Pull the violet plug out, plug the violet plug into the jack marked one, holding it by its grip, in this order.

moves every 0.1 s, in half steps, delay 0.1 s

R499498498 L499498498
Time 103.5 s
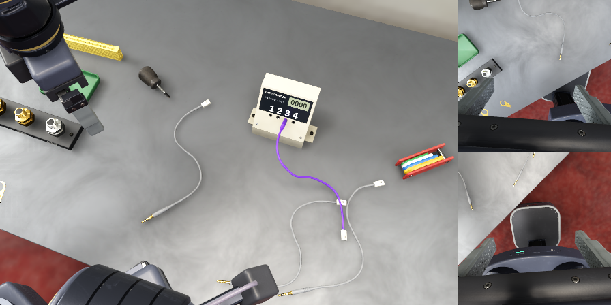C565 R484622251500600500552500414110e460558177 L444624328500600500552500414110e378561285

L506502498500498500500
L518508501500494500495
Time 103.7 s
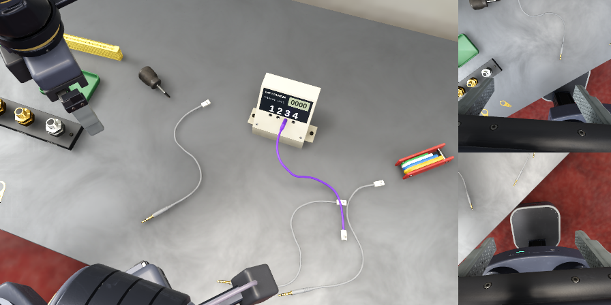C565 R484622251500600500552500414110e460558177 L445624328500600499552500415110e379561286

L539520505500490500500
L562532507500484500491
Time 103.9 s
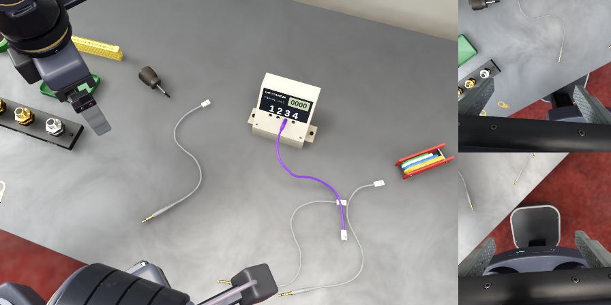C565 R484622251500600500552500414110e460558177 L448626329500600499555499417105e382561287

L580542508502478499500
R499500496 L590546511502476499496
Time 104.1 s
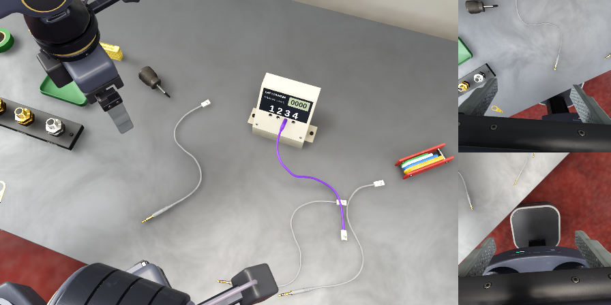C565 R484622251500600500552500414110e460558177 L457631330500600499562500421101e390562291

L594548512502474499500
L594550512500474500496
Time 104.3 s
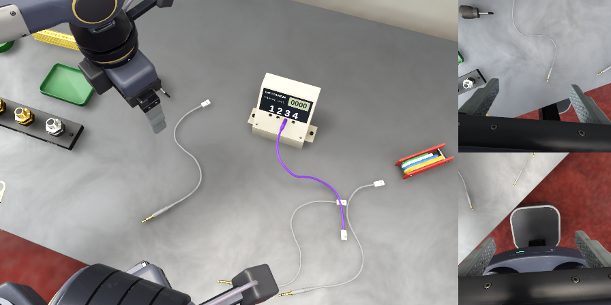C565 R484622251500600500552500414110e460558177 L467636332500600500569500428097e399565294

L596550511502474499500
L594548512502474499496
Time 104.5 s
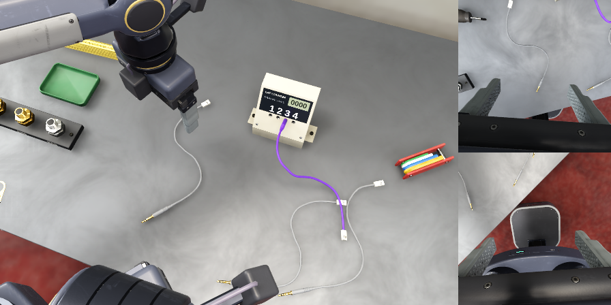C565 R484622251500600500552500414110e459558177 L478642333500600499576500435093e409569297

L595548514502474499500
L594548512502476499496
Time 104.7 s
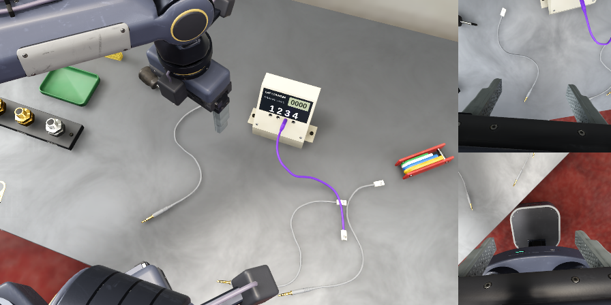C565 R484622251500600500552500414110e459558177 L488647335499600500582500442089e419574299

L597550513502474499500
L595550514502474499496
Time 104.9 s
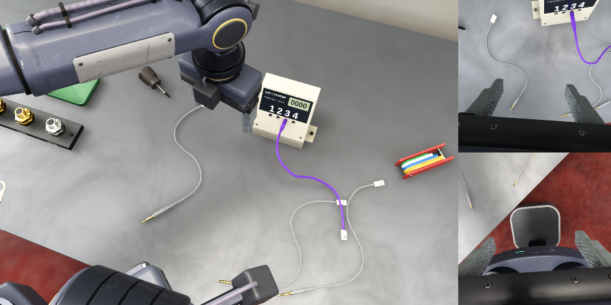C565 R484622251500600500552500414110e459558177 L498652336499600500587500450085e430581301

L591548512502476499500
L586544511502476499500
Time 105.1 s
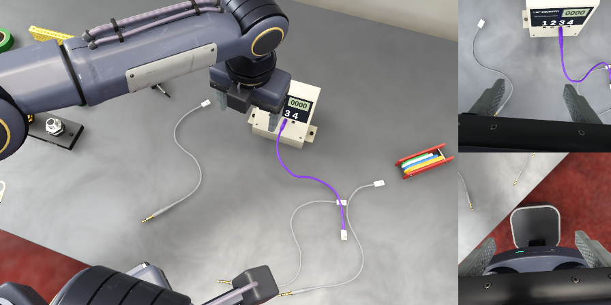C565 R484622251500600500552500414110e459558177 L508658338499600500591501459081e440590301

L566534509502480499500
L542522505500488497500
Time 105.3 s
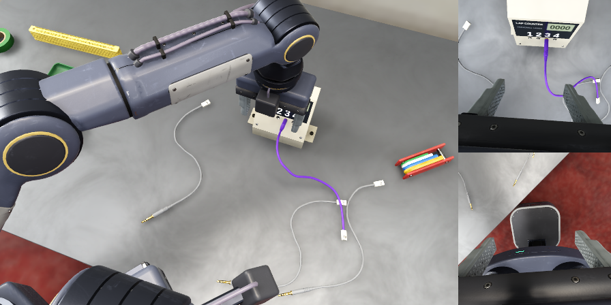C565 R484622251500600500552500414110e459558177 L516662339499600500594501466081e448600301

L520510502500494497500
L506502501
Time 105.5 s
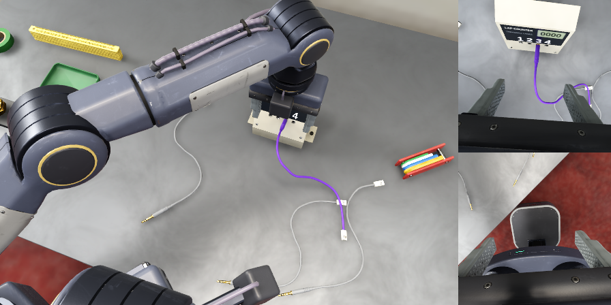C565 R484622251500600500552500414110e459558177 L519664340500600500595500469081e450603301

hold
hold
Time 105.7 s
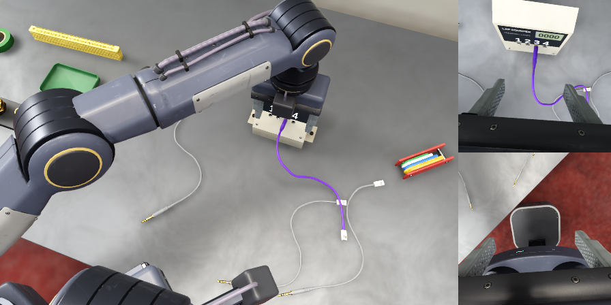C565 R484622251500600500552500414110e459558177 L519664340500600500595500469081e450604302

L499498498
hold
L499500498500500500492
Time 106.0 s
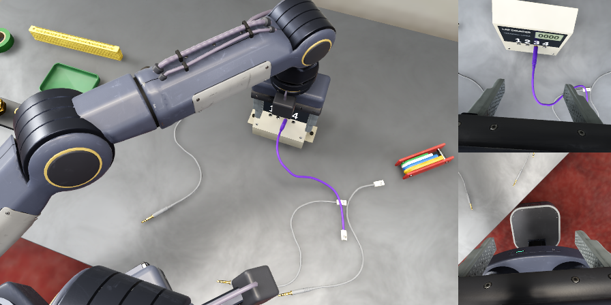C565 R484622251500600500552500414110e459558177 L519664340500600500595500469081e450604301

L498508501
L499518506500502500471
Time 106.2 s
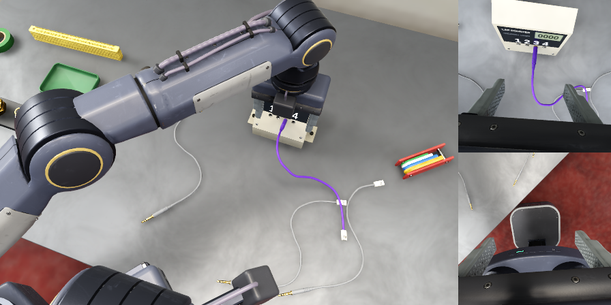C565 R484622251500600500552500414110e459558177 L519664340500600500595500469081e451604302

L501536512
L502550516500504500467
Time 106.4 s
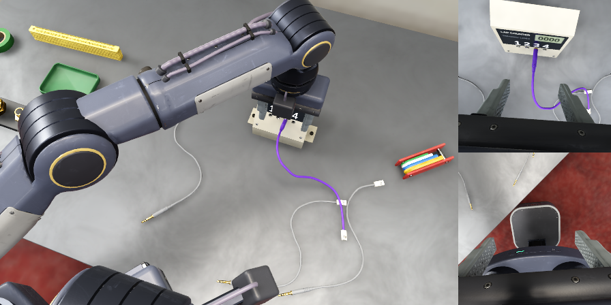C565 R484622251500600500552500414110e459558177 L520668341500600500595500468052e451607302

L502552516
L501546514500502500490
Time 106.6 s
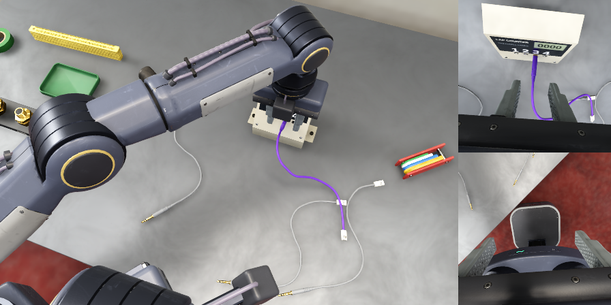C565 R484622251500600500552500414110e459558177 L520674343500600500594500467034e452611304

L502536509502502499500
L501530507502502499496
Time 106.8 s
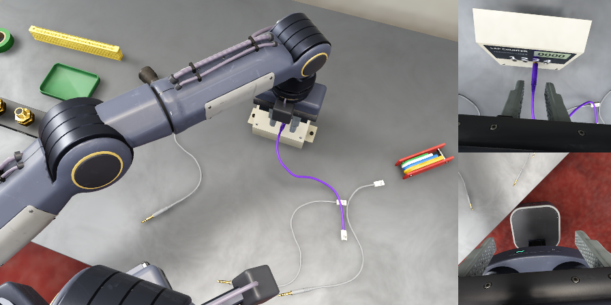C565 R484622251500600500552500414110e459558177 L521678345500600500594500466028e453614304

L498522504
L500516503
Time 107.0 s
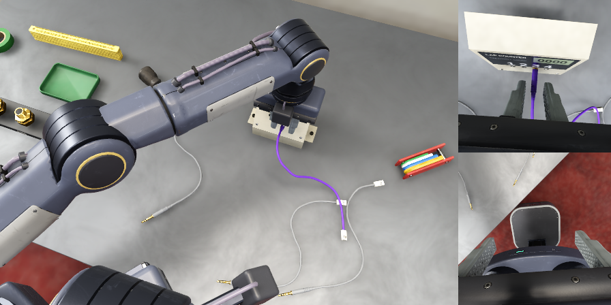C565 R484622251500600500552500414110e459558177 L521681345500600500594500466024e453615305

L500508500
hold
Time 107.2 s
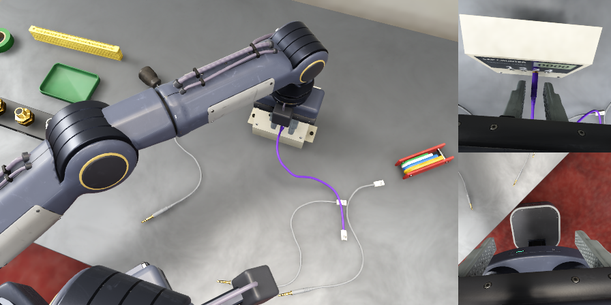C565 R484622251500600500552500414110e459558177 L521682346500600500594500466024e454617305

hold
L498498497500500500476
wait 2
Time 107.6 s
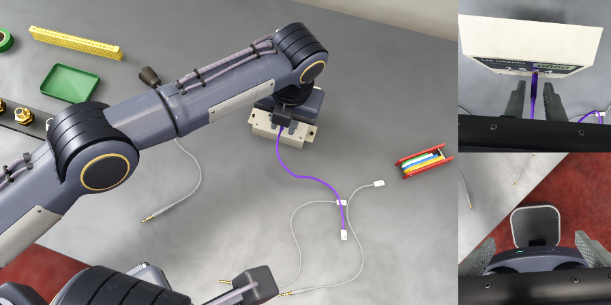C565 R484622251500600500552500414110e459558177 L521683346500600500594500466024e454617305

hold
hold
